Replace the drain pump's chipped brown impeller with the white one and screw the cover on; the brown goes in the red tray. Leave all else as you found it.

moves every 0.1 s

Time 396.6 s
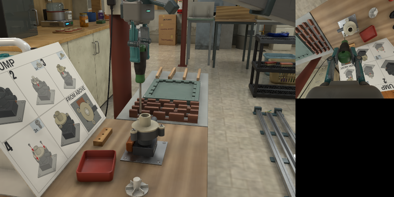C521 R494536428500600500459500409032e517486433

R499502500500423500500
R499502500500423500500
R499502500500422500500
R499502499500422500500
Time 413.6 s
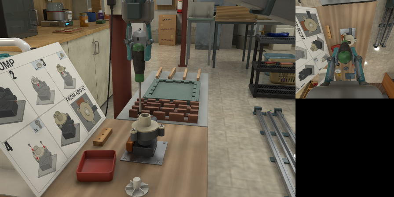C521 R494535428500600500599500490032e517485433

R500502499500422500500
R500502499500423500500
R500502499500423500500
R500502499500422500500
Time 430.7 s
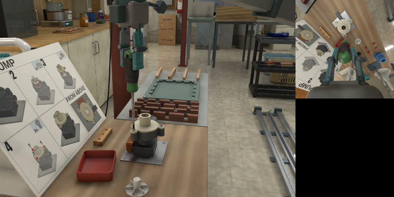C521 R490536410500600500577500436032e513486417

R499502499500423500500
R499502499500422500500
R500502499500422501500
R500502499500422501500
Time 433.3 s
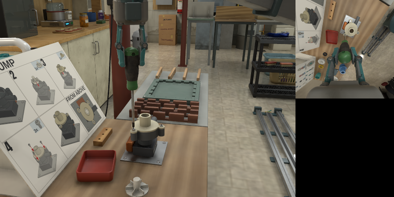C521 R490535409500600500599500513032e513484416

R500499501500577500500
R500500501500577500500
R500500500500577500500
R501500500500577500500
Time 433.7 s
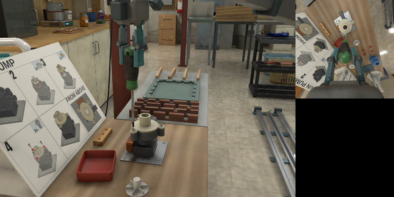C521 R490534410500600500572500431032e513484417

R501500500500577500500
R501500500500577500500
R501500500500576500500
R501500500500576500500
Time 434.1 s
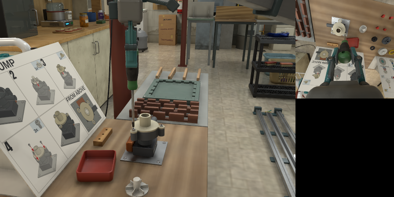C521 R490535410500600500491500400032e513484416

R501500500500577500500
R501499500500577500500
R501499500499577500500
R500499499499577500500
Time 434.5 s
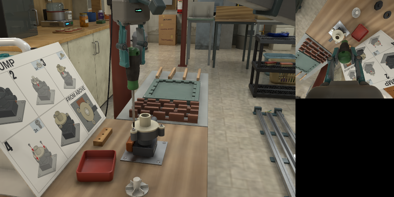C521 R491534410500600500417500444032e514484416

R500500499500573500500
R500504499500552500500
R500507500500524500500
R500507500500485500500
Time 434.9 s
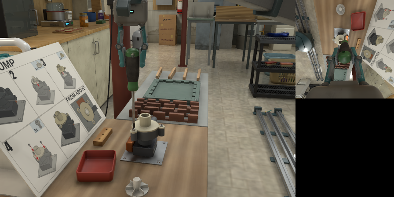C521 R491535409500600500400500506032e514485416

R500503501500454500500
R500502501500434500500
R500502501500426500500
R499502501500423500500
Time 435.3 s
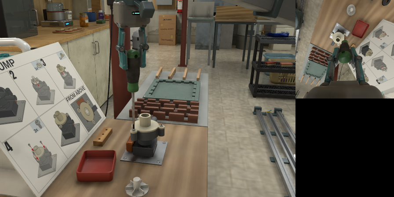C521 R491536410500600500415500448032e514486417

R499502500500422500500
R499502500501422500500
R499502500500422500500
R499502500500422500500
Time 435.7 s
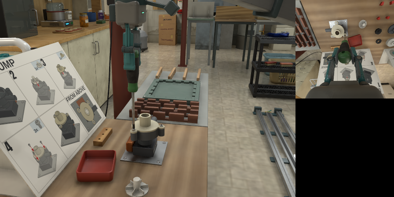C521 R490536410500600500487500401032e514486417

R499502500500422500500
R499502500500422500500
R499502499500422500500
R499502499500423500500
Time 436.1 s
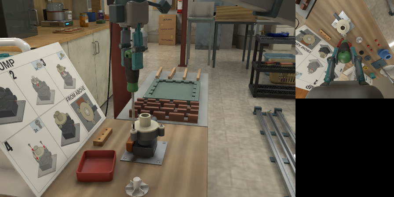C521 R490536410500600500569500428032e513486417

R499502499500423500500
R499502499500422500500
R500502499500422500500
R500502499500422500500
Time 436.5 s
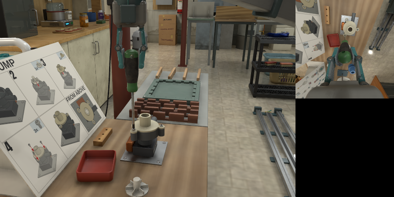C521 R490536409500600500600500509032e513486416

R500502499500422500500
R500502499500422500500
R500502499500422500500
R501502500500422500500
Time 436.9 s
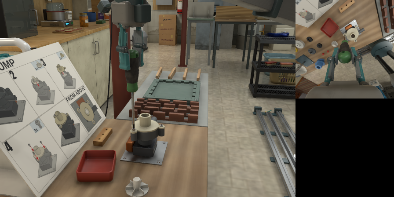C521 R490536409500600500556500583032e513486416

R501502500500427500500
R500502500500447500500
R500502500500471500500
hold
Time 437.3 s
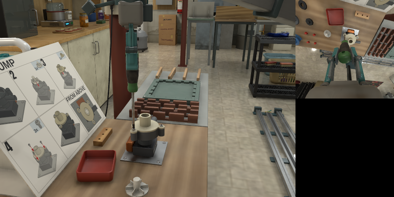C521 R490536409500600500493500600032e513485416

hold
hold
hold
R500498500
R500495500500504500500
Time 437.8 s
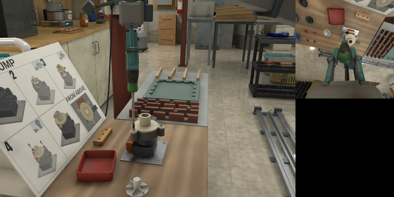C521 R490536409500600500490500600032e513485416

R499494500500525500500
R499495500500549500500
R499498500500567500500
R499500501500574500500
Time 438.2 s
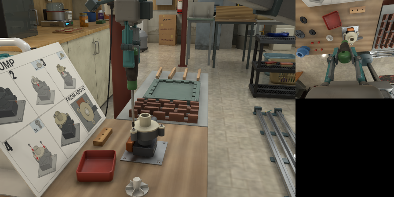C521 R490534409500600500533500594032e513484416

R500500501500576500500
R500500501500576500500
R500500501500577500500
R500499501500577500500
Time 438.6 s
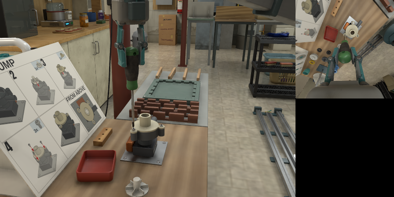C521 R490534409500600500594500534032e513484416

R500499501500577500500
R500499501500577500500
R500500501500577500500
R500500501500577500500
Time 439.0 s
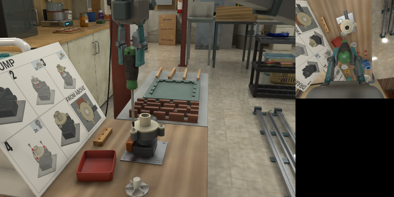C521 R490534410500600500585500448032e513484416

R501500500500576500500
R501500500500576500500
R501500500500577500500
R501500500500577500500
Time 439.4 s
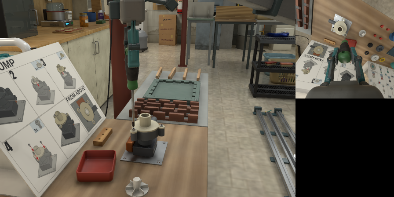C521 R490534410500600500514500401032e513484416

R501500500500577500500
R501500500500577500500
R501499499500577500500
R500499499500577500500
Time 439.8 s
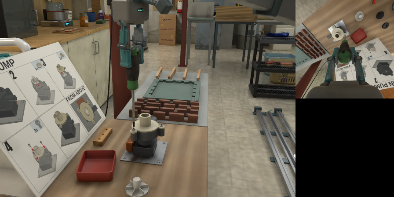C521 R491534410500600500431500427032e513484416

R500499499500577500500
R500500499500573500500
R500504500500552501500
R500507500500524501500
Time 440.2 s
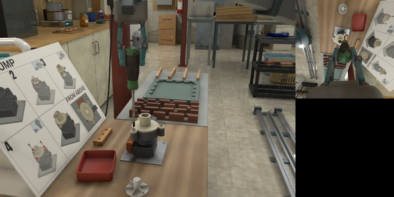C521 R490535409500600500400500501032e513484416

R500507500500485500500
R500503500500454500500
R500502501500433500500
R500502501500425500500
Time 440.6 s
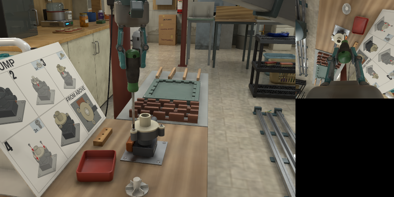C521 R491536409500600500405500467032e514485416

R499502501500423500500
R499502501500423500500
R499502501500422500500
R499502500500422500500
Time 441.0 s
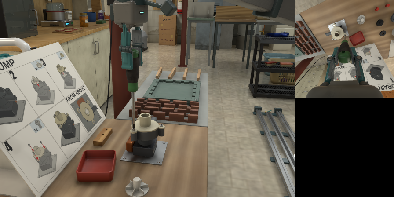C521 R490536410500600500465500406032e514485417

R499502500501422500500
R499502500501422500500
R499502500500422500500
R499502500500423500500
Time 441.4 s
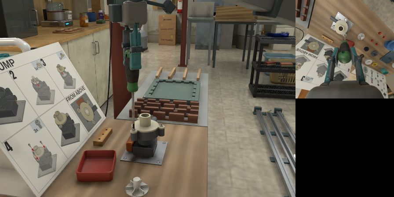C521 R490536410500600500552500414032e513485417

R499502500500423500500
R499502499501422500500
R499502499501422500500
R499502499500422500500
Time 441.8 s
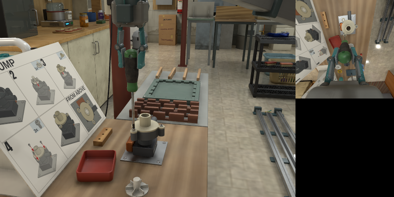C521 R490536409500600500599500486032e513485416

R500502499500422500500
R500502500500422500500
R500502499500422501500
R500502500500423500500
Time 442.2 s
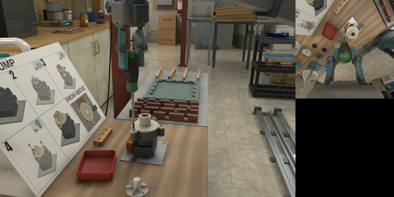C521 R490536409500600500573500569032e513485416

R500502500500423500500
R501502500500426500500
R501502500500447500500
R500502500500471500500
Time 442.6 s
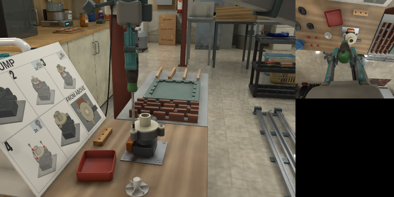C521 R490536409500600500499500600032e513485416

R500502500500489500500
hold
hold
hold
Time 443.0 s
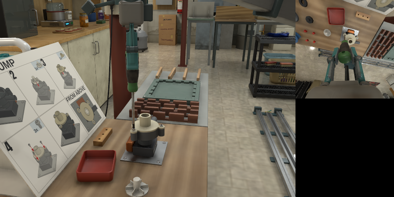C521 R490536409500600500490500599032e513485416

R500498500
R500495500500504500500
R499494500500525500500
R499495500500549500500
R499498500500567500500
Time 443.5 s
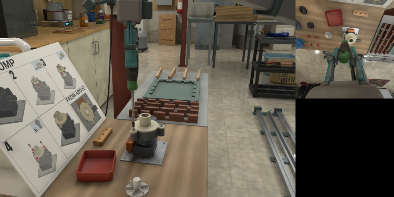C521 R490534409500600500513500599032e513484416

R499500500500574500500
R500500501500576500500
R500500501500577500500
R500500501500577500500
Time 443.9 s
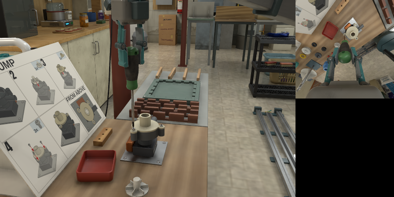C521 R490534409500600500584500554032e513484416

R500499501500577500500
R500499501500576500500
R500499501500576500500
R500500501500577500500
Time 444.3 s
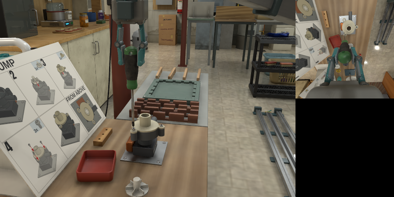C521 R490534410500600500595500469032e513484416

R500500501500577500500
R501500500500577500500
R501500500500577500500
R501500500500577500500
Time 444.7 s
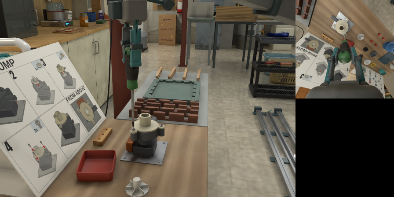C521 R490534410500600500535500406032e513484416

R501500500500577500500
R501500500500577500500
R501500500500577500500
R501499500500577500500
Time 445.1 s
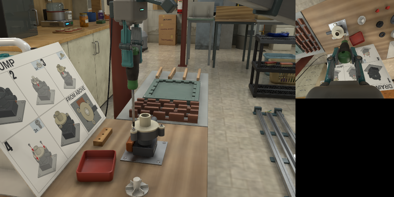C521 R490534410500600500449500414032e513484416

R500499499500577500500
R500499499500577500500
R500500499500572501500
R500504499500552501500
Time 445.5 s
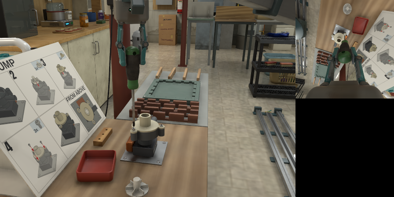C521 R490534409500600500401500485032e513484416

R501507500500524501500
R500507500500485500500
R500504501500454500500
R499502501500434500500
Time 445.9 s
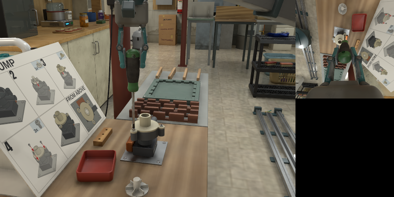C521 R491536409500600500401500487032e514485416

R499502501500426500500
R499502501500423500500
R499502501500422500500
R499502501500422500500
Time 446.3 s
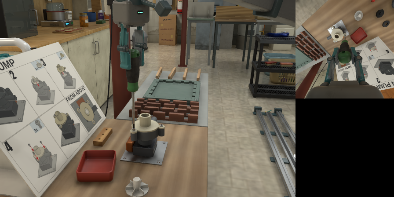C521 R490536410500600500445500416032e514485417

R499502500501422500500
R499502500501422500500
R499502500501422500500
R499502500500422500500
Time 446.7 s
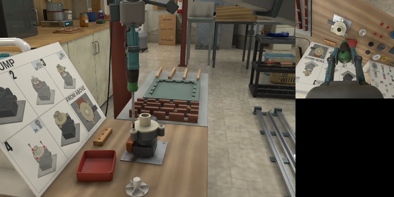C521 R490536410500600500531500405032e513485417

R499502500500422500500
R499502500500422500500
R499502499501422500500
R499502499501423500500
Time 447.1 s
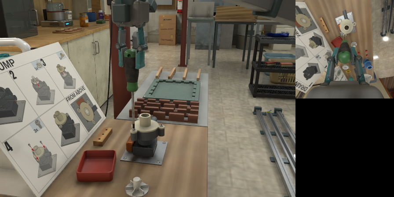C521 R490536410500600500594500465032e513485417

R500502499500423500500
R500502500500422500500
R500502500500422500500
R500502499500422500500
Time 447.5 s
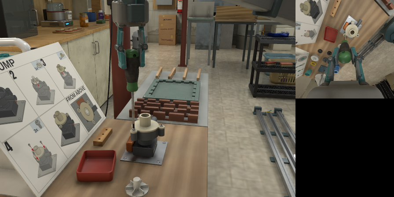C521 R490536409500600500586500551032e513485416

R500502499500422500500
R500502500500422500500
R501502500500426500500
R501502500500447500500
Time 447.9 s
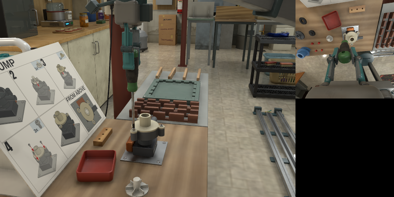C521 R490535409500600500515500599032e513485416

R500502500500471500500
hold
hold
hold
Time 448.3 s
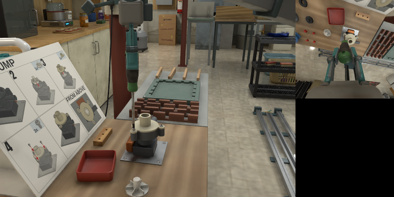C521 R490535409500600500490500600032e513485416

hold
R500498500
R500495500500504500500
R500494500500525500500
R500495500500549500500
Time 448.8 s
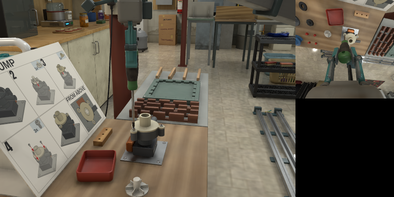C521 R490534409500600500505500600032e513484416

R499498500500567500500
R499500501500574500500
R499500501500576500500
R500500501500576500500
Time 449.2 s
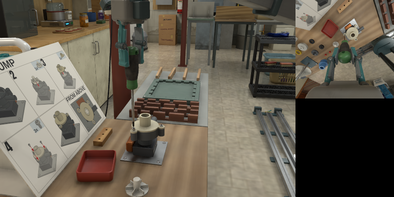C521 R490534409500600500578500563032e513484416

R500500501500576500500
R500499501500577500500
R500499501500577500500
R500499501500577500500
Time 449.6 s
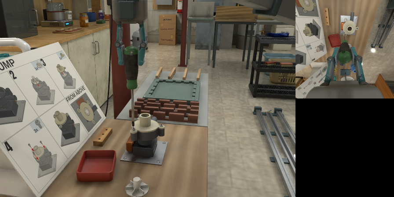C521 R490534410500600500598500479032e513484417

R500500501500577500500
R501500501500577500500
R501500500500577500500
R501500500500577500500
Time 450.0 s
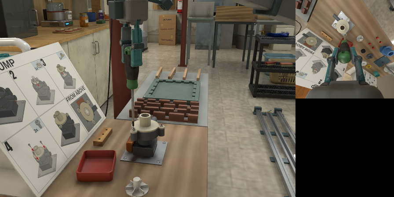C521 R490534410500600500545500411032e513484417

R501500500500577499500
R501500500500577500500
R501500500500577500500
R501500500500576500500
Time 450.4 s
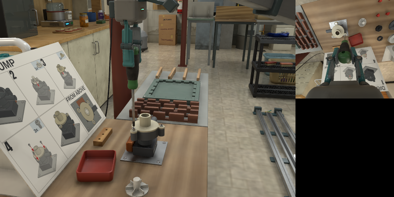C521 R490534410500600500459500409032e514484417

R501499499500576500500
R500499499500577500500
R500499499500577500500
R500500499500573500500
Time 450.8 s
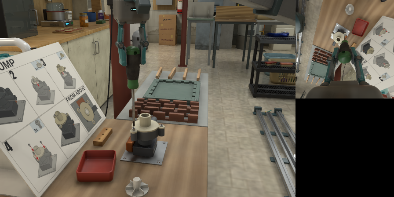C521 R491534410500600500403500475032e513484416

R500504500500552500500
R500507500500524500500
R500507500500485500500
R500504501500454500500
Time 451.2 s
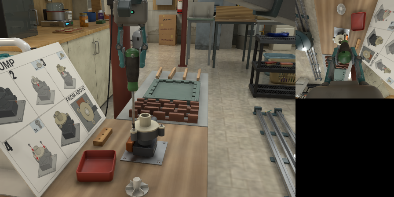C521 R491535409500600500400500495032e513485416

R500502501500434500500
R500502501500426500500
R500502501500423500500
R499502501500422500500
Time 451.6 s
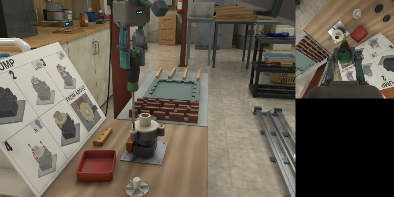C521 R491535410500600500436500423032e514485417

R499502500500422500500
R499502500501422500500
R499502500501422500500
R499502500501422500500
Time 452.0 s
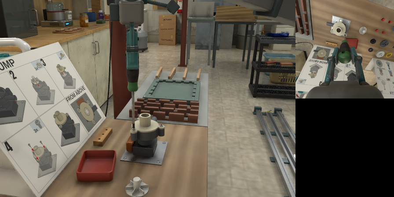C521 R490535410500600500521500402032e514485417

R499502500500422500500
R499502500500422500500
R499502500501422500500
R499502499501422500500
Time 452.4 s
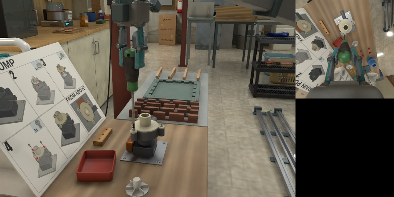C521 R490535410500600500589500455032e513485417

R499502499501423500500
R499502499500423500500
R500502499500422500500
R500502500500422500500
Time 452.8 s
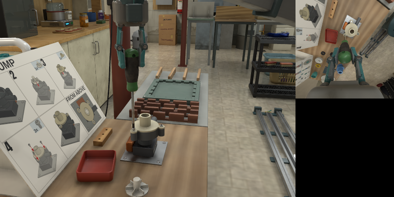C521 R490535409500600500591500541032e513485416

R500502500500422500500
R500502500500422500500
R501501500500422500500
R501501500500426500500
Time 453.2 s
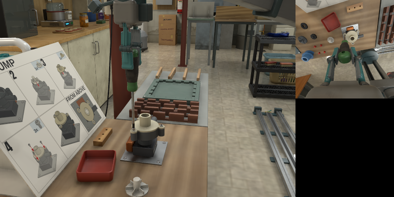C521 R490535409500600500525500597032e513485416

R501501500500447500500
R500501500500471500500
hold
hold
